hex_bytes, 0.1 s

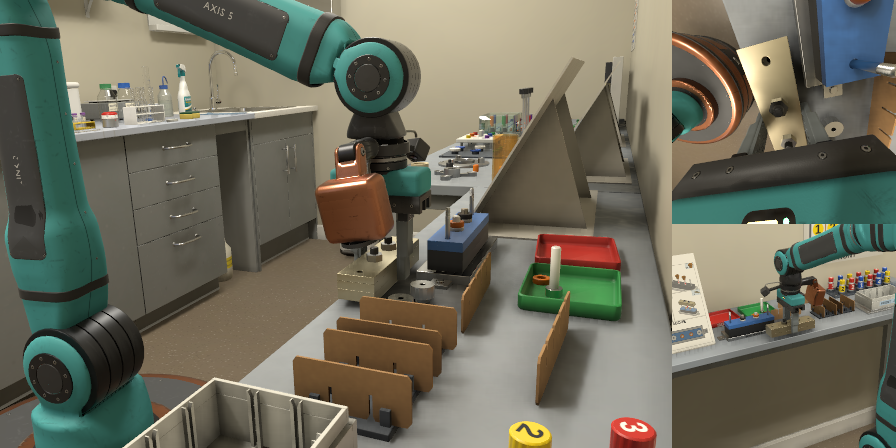R 47 220 671, 0 100 0, 91 0 -42, 44. Camera 244, -1 24 97, 100 4 0

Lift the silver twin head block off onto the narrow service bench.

8057FF802800800800B08
